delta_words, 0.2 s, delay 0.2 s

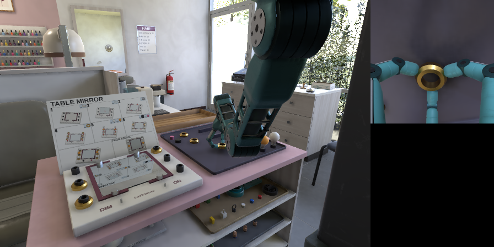R 165 412 909, 1 100 0, -23 0 -97, 42, tips 0 -32 138, 24 14 136, -25 14 136. Base. Camera 427, -1 30 95, 100 2 0

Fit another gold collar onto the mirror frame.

R left 62 up 39 near 36 cw 4 close 15t500504498i493496497m507496497 B500500500
